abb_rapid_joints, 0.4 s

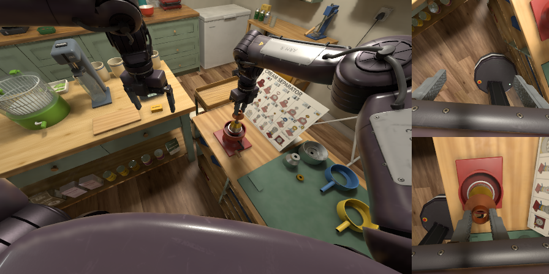R joints 107 5 -122 54 -75 32 104, 620 -89 241, 0 0 -100, 57 -82 0, 28. L joints 145 39 -131 107 -77 38 147, 461 223 374, 0 0 -100, 0 -100 0, 110. Torso joints 780. Base. Camera 130 10 692, 58 7 -81, 12 -99 0
T_ROB_R: MoveAbsJ [107.0,4.7,-122.3,53.7,-74.8,31.6,103.6], vmax, fine, tool0;
T_ROB_R: g_MoveTo 27.9;
T_ROB_L: MoveAbsJ [145.0,38.7,-131.2,107.1,-76.8,37.7,147.4], vmax, fine, tool0;
T_ROB_L: g_MoveTo 110.0;
Set_torso [780.4];
Set_base [0.0,0.0,0.0];

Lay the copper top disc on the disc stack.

T_ROB_R: MoveAbsJ [102.5,4.9,-122.2,53.2,-71.7,28.2,104.5], vmax, fine, tool0;
T_ROB_R: g_MoveTo 18.8;
Set_base [0.0,0.1,0.0];
